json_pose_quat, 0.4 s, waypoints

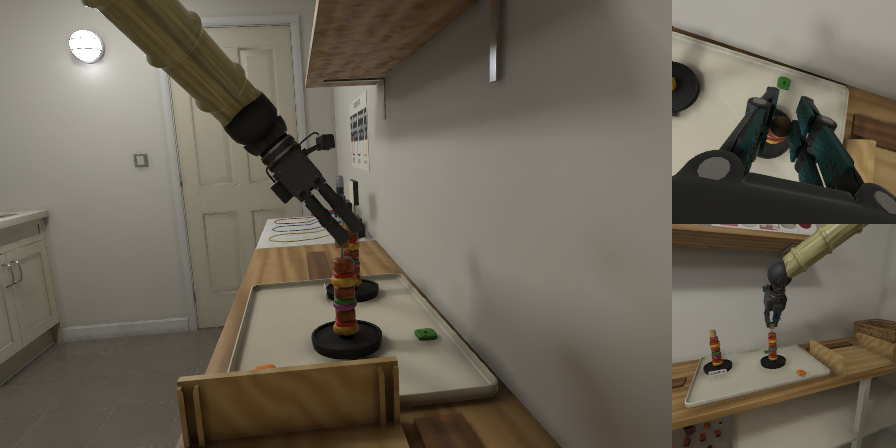R 830 -69 215, 60 -8 -79, -13 -99 0, 23. Camera 656 -751 343, 22 96 -17, 97 -24 -5
{"arm": {"position": [0.830, -0.069, 0.215], "rotation": [0.020, 0.945, -0.063, 0.320], "gripper": 0.023}}

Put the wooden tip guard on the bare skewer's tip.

{"arm": {"position": [0.829, -0.069, 0.199], "rotation": [0.020, 0.945, -0.063, 0.321], "gripper": 0.021}}
